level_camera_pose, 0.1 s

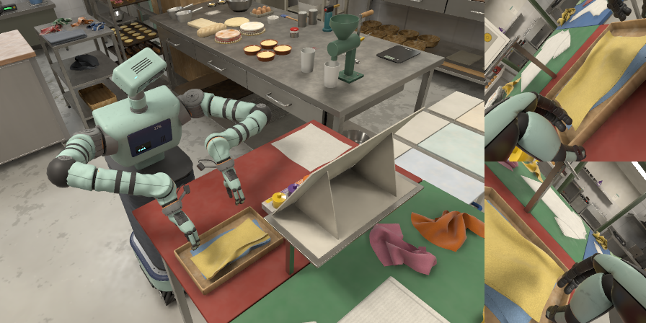R -224 904 739, 7 99 -9, 59 -11 -80, 28, tips 12 19 105, 18 59 106, 3 59 105. L -93 908 928, 0 100 0, -58 0 81, 32, tips 13 -17 105, 18 -61 105, 3 -62 105. Base. Camera 1828, -4 62 78, 100 7 0
R444726435507599491559489420028t500500500i500500500m500500500 L477727482500600500442500581032t500500500i500500500m500500500 B500500500

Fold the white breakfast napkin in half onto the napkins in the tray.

R439726442505600493559491419032t500497500i500503500m500503500 L474727486500600500442500581035t500501500i500499500m500499500
